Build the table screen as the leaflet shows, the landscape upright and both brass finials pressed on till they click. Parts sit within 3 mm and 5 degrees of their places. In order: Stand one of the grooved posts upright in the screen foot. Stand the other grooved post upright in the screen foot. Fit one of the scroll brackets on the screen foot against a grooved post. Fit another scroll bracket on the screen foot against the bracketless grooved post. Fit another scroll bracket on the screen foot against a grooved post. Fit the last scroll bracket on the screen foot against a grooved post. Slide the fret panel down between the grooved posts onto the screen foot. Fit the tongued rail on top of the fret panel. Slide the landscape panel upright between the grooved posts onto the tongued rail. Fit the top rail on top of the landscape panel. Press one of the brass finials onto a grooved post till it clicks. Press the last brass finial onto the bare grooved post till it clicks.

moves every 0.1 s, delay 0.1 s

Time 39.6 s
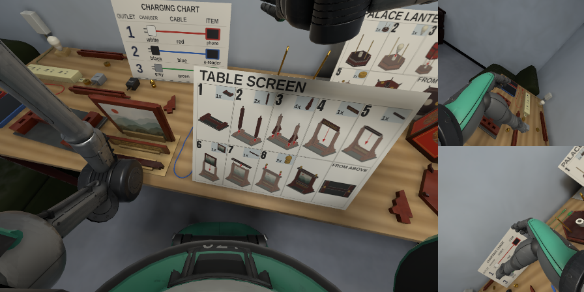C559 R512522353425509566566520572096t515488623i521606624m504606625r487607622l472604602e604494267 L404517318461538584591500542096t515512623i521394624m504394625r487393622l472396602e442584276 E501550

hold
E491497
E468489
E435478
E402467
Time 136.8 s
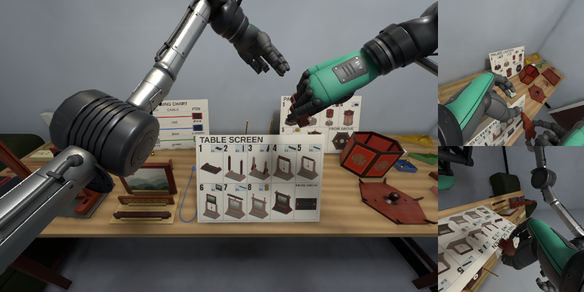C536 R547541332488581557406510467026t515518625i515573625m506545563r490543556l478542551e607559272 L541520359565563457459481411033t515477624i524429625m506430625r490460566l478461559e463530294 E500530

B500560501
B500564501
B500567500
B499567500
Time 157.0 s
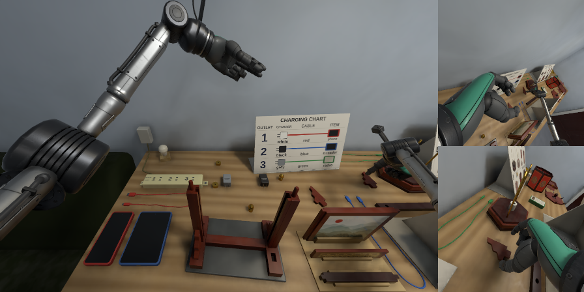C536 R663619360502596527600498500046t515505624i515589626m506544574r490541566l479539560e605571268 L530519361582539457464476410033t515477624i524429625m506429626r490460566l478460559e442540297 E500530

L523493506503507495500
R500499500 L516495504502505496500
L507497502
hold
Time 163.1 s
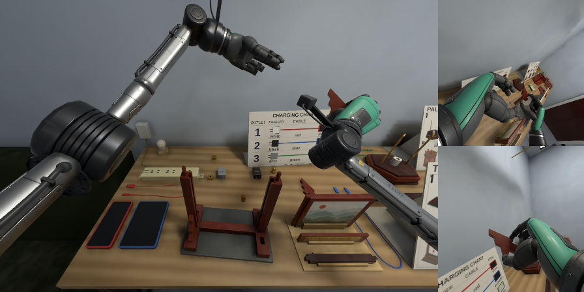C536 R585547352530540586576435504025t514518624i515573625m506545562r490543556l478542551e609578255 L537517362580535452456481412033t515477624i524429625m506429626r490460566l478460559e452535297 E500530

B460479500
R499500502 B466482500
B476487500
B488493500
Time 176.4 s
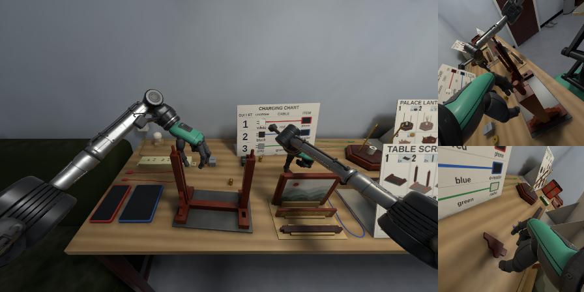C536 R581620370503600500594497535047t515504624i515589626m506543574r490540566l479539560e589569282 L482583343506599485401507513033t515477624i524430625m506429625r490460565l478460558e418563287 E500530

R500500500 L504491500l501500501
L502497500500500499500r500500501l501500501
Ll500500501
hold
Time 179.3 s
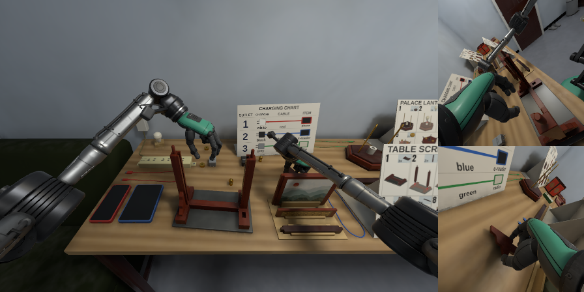C536 R580624370501600500594499535025t515518624i514572625m507543565r490541558l479540553e590570280 L494576343514598490402516515033t515477624i524430625m506429625r490460566l479461560e423563289 E500530

R495453491503497513500i503484496m500501498r500501498e524488489 L544479497506502490500
R495450490503496515500l500501499 L543478497506501490500
R495450489503496516500 L543479498507501490500
R494450489503496516500m500501499r499502499l500501499 L543479498507502490500
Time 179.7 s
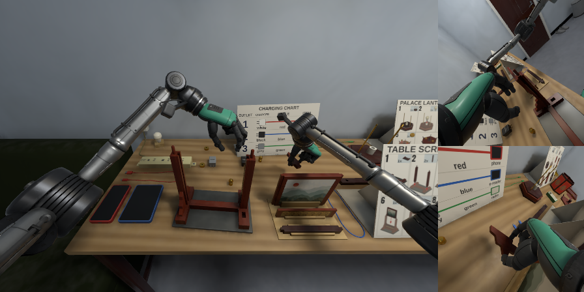C536 R578604366482598505591515539026t515517624i516572625m507544563r490541556l478541552e600565276 L513568342528596499406528519033t515477624i524430625m506429625r490460566l479461560e432563292 E500530

R493451488503496516500 L543479498506502490500e521495505
R491455487504496516500 L543480498506501490500
R490459485506496517500 L542481498506501490500
R489464483507496517500 L535483498506501492500
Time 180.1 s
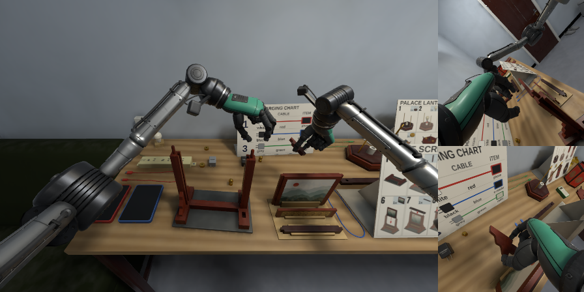C536 R574584362459591509583532546026t515517624i516572625m507545562r489543556l478542551e606563271 L532559342541591507411539525033t515477624i524430625m506429625r490460566l479461560e442561294 E500530

R488470482507496516500e516499482 L525488498504501494500
R486477481508495515500 L514493499503500496500
R485483480509496515500 L507496499
R485490480511496514500 L503498500501500499500
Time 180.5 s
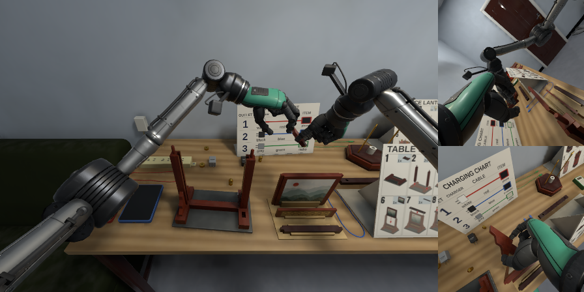C536 R568572354439578517571544555026t515517624i516572625m507545562r489543556l478542551e613563262 L542554341548587511415544528033t515477624i524430625m506429625r490460566l479461560e446560294 E500530

R485495481512495513500
R485502482512494512500
R486508482513494511500
R486513483514494510500
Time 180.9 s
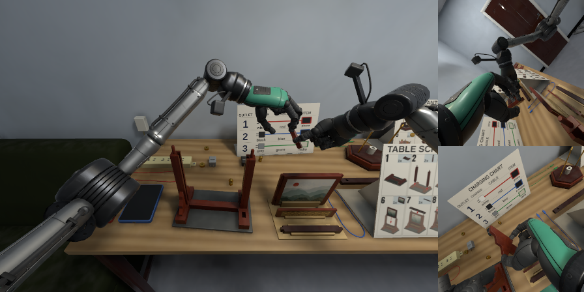C536 R561570347425562525559544567026t515517624i516572625m507545562r489543556l478542551e619566247 L543554341549587511415544529033t515477624i524430625m506429625r490460566l479461560e447560294 E500530

R485514484514494508500
R486507487511495506500
R487499490507497504500
R491495495503499503500 L500500500
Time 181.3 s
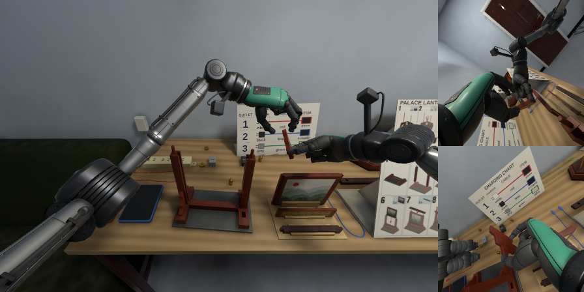C536 R555573341418549529550537579026t515517624i516572625m507545562r489543556l478542551e621568236 L543554341549587511415544529033t515477624i524430625m506429625r490460566l479461560e447560294 E500530

R495495498
R498496500500500500500
R499498500
Rt502517498i501485497
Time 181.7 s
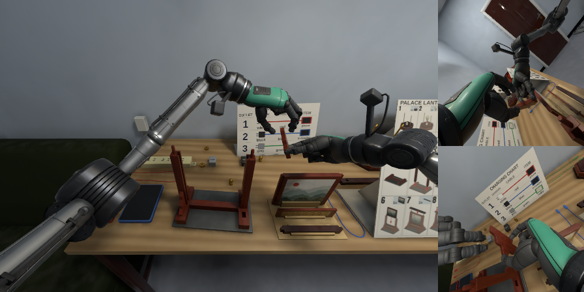C536 R553571340417547530549536579026t515517624i516572625m507545562r489543556l478542551e621569236 L543554341549587511415544529033t515477624i524430625m506429625r490460566l479461560e447560294 E500530

hold
hold
hold
hold
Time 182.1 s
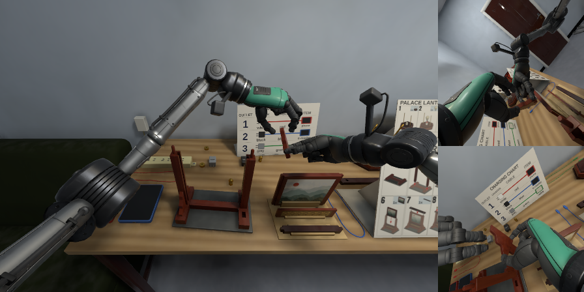C536 R553571340417547530549536579026t516518625i515573625m507545562r489543556l478542551e621569236 L543554341549587511415544529033t515477624i524430625m506429625r490460566l479461560e447560294 E500530

L502506500499500499500t500495500i500505500m500505500
L505514500497500498500
L508522501t500495500i500505500m500505500
L510524501498500499500t500496500i500505500m500505500
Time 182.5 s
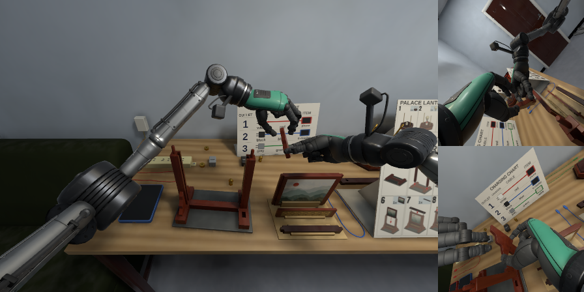C536 R553571340417547530549536579026t516518625i515573625m507545562r489543556l478542551e621569236 L545559342550586509416546527024t515473624i524434625m506434625r490460566l479461560e448563293 E500530

L510521501t500496500i500505500m500505500
L508514501t500496500i500505500m500505500
L506509500t500496500i500506500m500505500
L503506500t500496500i500505500m500505500
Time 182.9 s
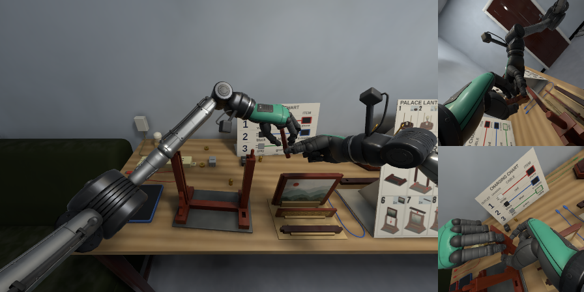C536 R553571340417547530549536579026t516518625i515573625m507545562r489543556l478542551e621569236 L548566342550586508416547527015t515469624i524440626m506439625r490460566l479461560e450566292 E500530

Lt500496500i499506500m500505500
L500500500t499500500i499501500m500505500
Lt500496499i499503499m500502499
Rt500515497i502483496 Lt501488496i499506497m500504497r500500497l500500498
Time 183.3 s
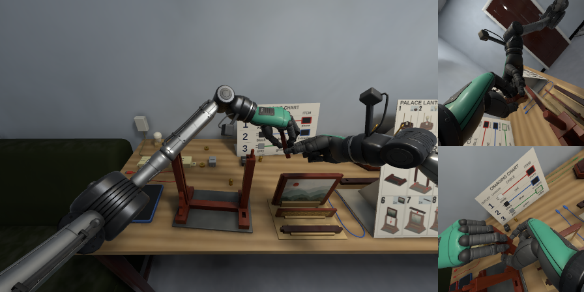C536 R553572340417547530549536579026t516518625i515573625m507545562r489543556l478542551e621569236 L549567342551586508416547527010t515468625i524443626m506444626r490460566l479461560e451566292 E500530

Lt502481493i498509496m499506496l501500497
Lt502481493i498509496m499508496r500500497
Li498510497r500500497l501499497
Lr500500497
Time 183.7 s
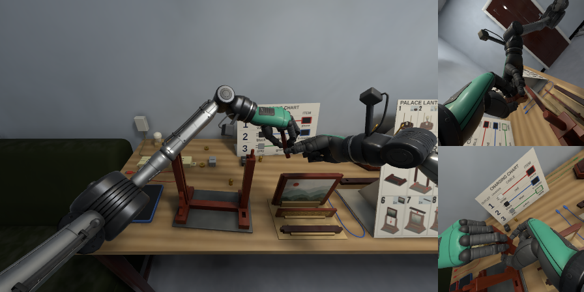C536 R553571340417547530549536579026t516518625i514573625m507545562r489543556l478542551e621569236 L549567342550586508416547527007t515465624i523443625m506443625r490460563l479461557e451566292 E500530

Rt500512498i502488498 Lr500500497l501499498
Rt500504499i501496499 L500499500i498510496r500500497l500500498
R501499499t500499500i500501500
R502498498t500499500 L499498499t501483494r500499497l500500498
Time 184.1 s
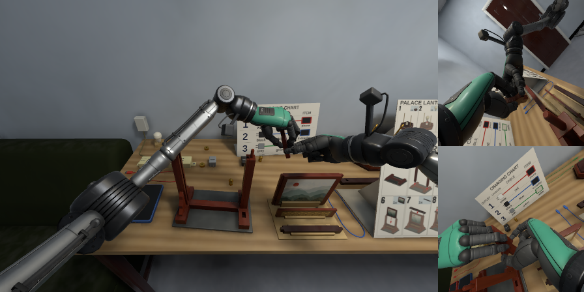C536 R553571340417547530549536579027t516517624i515573625m507545562r489543556l478542551e621569236 L549567342550586508416547527007t515465624i524444626m506443625r490460560l479460554e451566292 E500530

R503498498t500498500i499501500 L498496499
R508495496t500498500i500502500 L497494498
R515492495501499499500t500495500i500506500m500499502r500499501l500499501 L496492494501499501500r500499498l500499499
R522491496503497494500t500490500i501511500m500499506r500499502l500500503 L494491482503498502500
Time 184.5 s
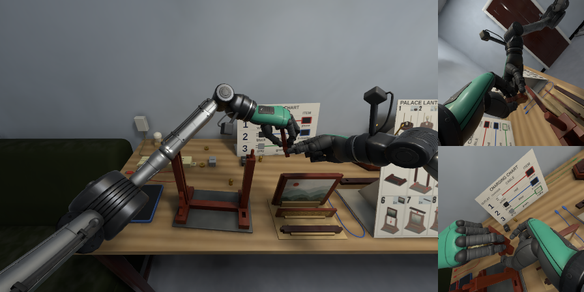C536 R556570339417547530549536579030t516515625i514575625m507545562r489543556l478542551e622567233 L548565341550586508416547527007t515465624i524444626m506443625r490459557l479460552e449566292 E500530

R525494498505495489500t500490500i501512500r500498506l500499503 L492492467504498503500e475508497
R519500502506494486500m500500506r500499504l501498506 L490494455505497504500r499499499l500499499
R511505505507494485500m500500506r501497504l501499504 L489495448506497505500
R507506506506495487500r500499505 L487497445507496506500
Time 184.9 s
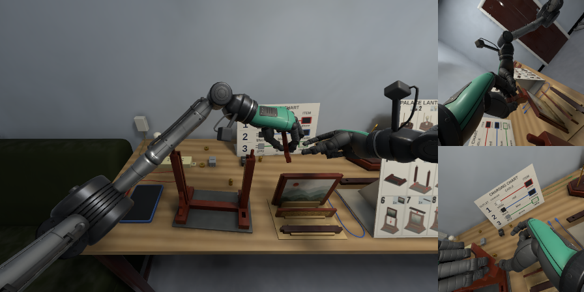C536 R566570339425560528547519586047t516505625i515588625m507544571r490541561l478540557e624564231 L543562324545588518412539526007t515465624i524444626m506443625r490458556l478458551e437570290 E500530

R506506505505496489500m500500503l500500502 L485501445508495507500
R504504504504497492500t499501500m500500502r500501503 L482509449510494508500
R503502502503498494500 L480517455512493510500
R501501501l501500501 L479526467513492510500
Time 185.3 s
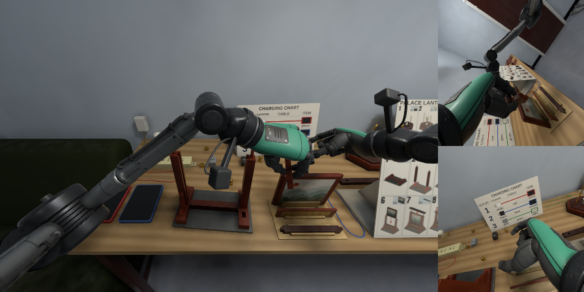C536 R568572341431567528545509589047t515504625i515588625m507544574r490540565l478540558e624562231 L537565305534588533407527523007t515465624i524444626m506443625r490457556l478458551e426572287 E500530

L479534479513492510500
Rl501499501 L481543494511493509500
L484548507510494508500
L487549517508495507500
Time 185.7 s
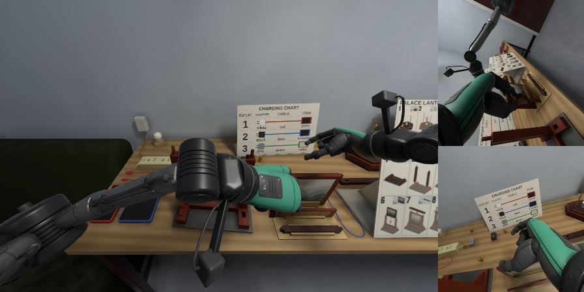C536 R568572341432568528544508589046t515505625i515588625m507544574r490540566l479539559e624562231 L527580300518584552402511515007t515465624i524444626m506443625r490457556l478458551e418576281 E500530

L489548522507496506500
L491548524506496505500
L492546524506496504500
L494536522504498503500
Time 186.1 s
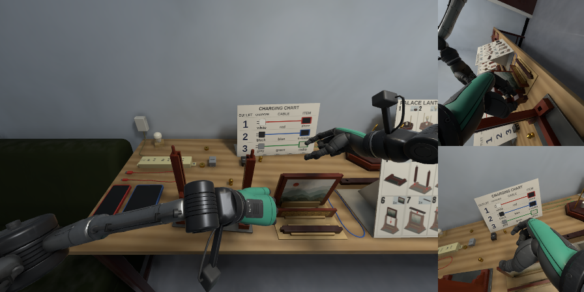C536 R568572341432568528544508589046t515505625i515588625m507544574r490540566l479539560e624562231 L523601309507579561400501509007t515465624i524444626m506443625r490457556l478458551e413581275 E500530

L497525519502499502500
R500499500 L500513513
L501506507
L500502503
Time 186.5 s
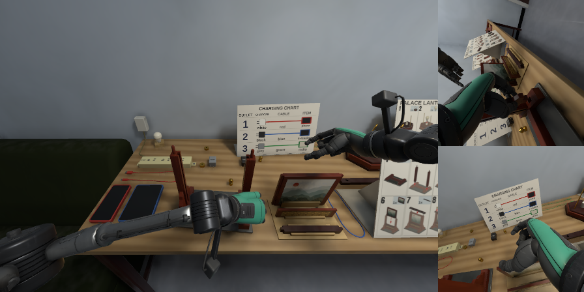C536 R568572341432568528544508589046t515505625i515588625m507544574r490540566l479539560e624562231 L521611316504577563400499508007t515465624i524444626m506443625r490457556l478458551e414582274 E500530

L500501501
hold
hold
hold
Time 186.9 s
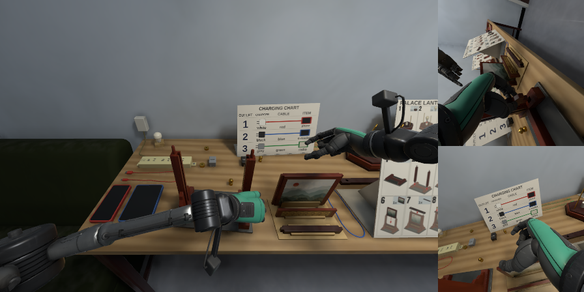C536 R568572341432568528544508589046t515505625i515588625m507544574r490540566l479539560e624562231 L521611317504577563400499508007t515465624i524444626m506443625r490457556l478458551e414582274 E500530

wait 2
L500501501501500499500
L499503503502500498500
L499504503502499498500
L499504503502499498500
L500504504502499498500
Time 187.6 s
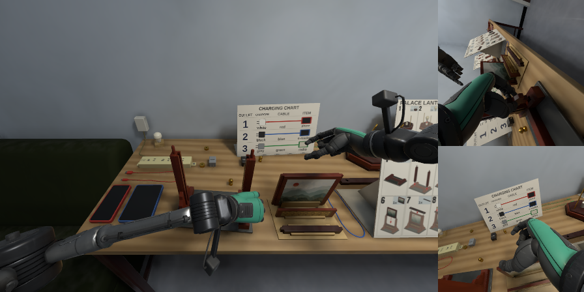C536 R568572341432568528544508589046t515505625i515588625m507544574r490540566l479539560e624562231 L521612318505576565400501507007t515465624i524444626m506443625r490457556l478458551e413584272 E500530

L499504503
L500502501501500499500
L500502500
L500504500
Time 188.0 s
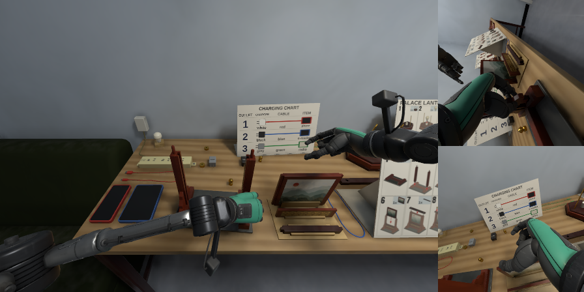C536 R568572341432568528544508589046t515505625i515588625m507544574r490540566l479539560e624562231 L521614319507574566400503507007t515465624i524444626m506443625r490457556l478458551e412584271 E500530

L500505500
L500505500t503483494
L500505500
L500505500
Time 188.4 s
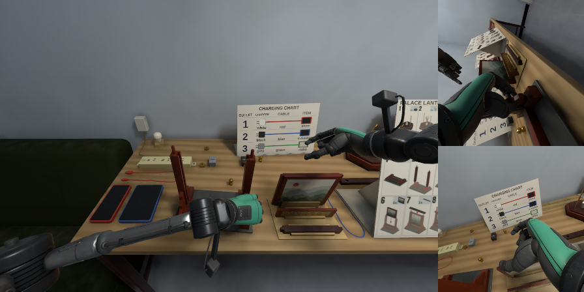C536 R568572341432568528544508589046t515505625i515588625m507544574r490540566l479539560e624562231 L521616319507575566400503507007t515465624i524444626m506443625r490457556l478458551e413585271 E500530

L500505500
L500504500
L500503500
L500503500
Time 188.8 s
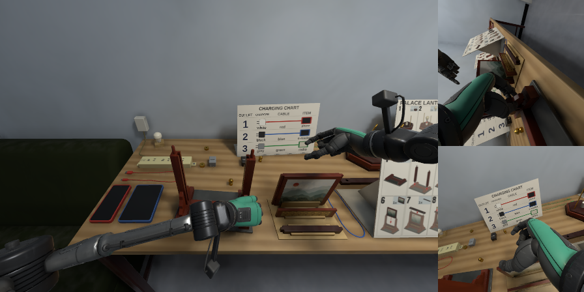C536 R568572341432568528544508589046t515505625i515588625m507544574r490540566l479539560e624562231 L521618319507574566400503507007t515465624i524444626m506443625r490457556l478458551e413586270 E500530

L500503500
hold
hold
R500500500 Lt502487496i499507498m500507497
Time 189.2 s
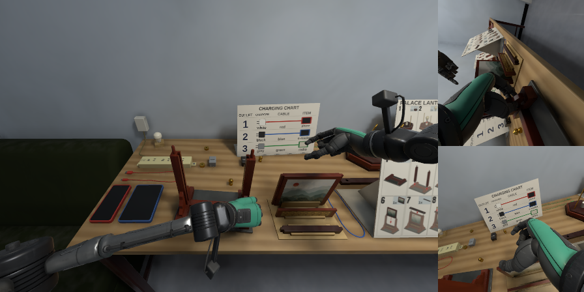C536 R568572341432568528544508589046t515505625i515588625m507544574r490540566l479539560e624562231 L521619319507574566400503507007t515465624i524444625m506443625r490457556l478458551e413586270 E500530

R500500500500499499500 L500499499t501496499i500502499m500502499
L500498498t500501500i500499500m500499500
R501500501501499499500 L499496497t500501500m500499500
R502501501501499498500 L499490494t500501500i499498500m500498500
R502502501502499496500 L498481489t500502500i500498500m500498500
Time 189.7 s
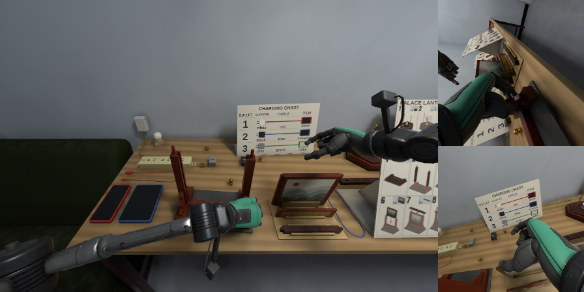C536 R569572341433569528543506590046t515505625i515588625m507544574r490540566l479539560e625562231 L521618318507575566400503507011t515468624i524442626m506442625r490457556l478458551e412586270 E500530

R504503503503497493500 L496468485499499499500t500505500i500494500m500495500r500501502l500501501
R505505505505496490500 L494457483498498498500t500504500i500494500m500495500r501503503
R505505505505496490500 L490450489496495497500t500501500r500502506l501502505
R504505503504497492500 L486448498495493495500r500501504l501501504e493482510
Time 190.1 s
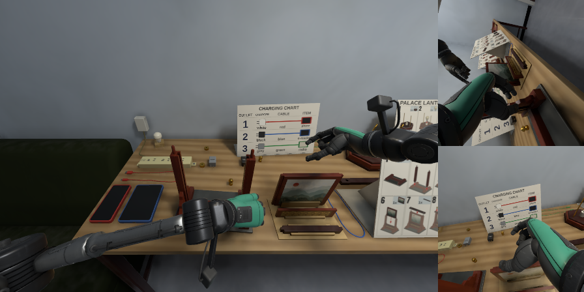C536 R571574343439574528539497592046t515505625i515588625m507544574r490540566l479539560e625560231 L519603312507576565400505505020t515471624i524436626m506437625r490460558l478459552e410582272 E500530

R503503503503497494500 L485447504494492494500t500499500r500500503l501502504
R502502502502498496500 L484447506494491493500r500499504l500501504
L484448506494491493500r500500504l500500504
R500500500500500499500 L484448506494491494500
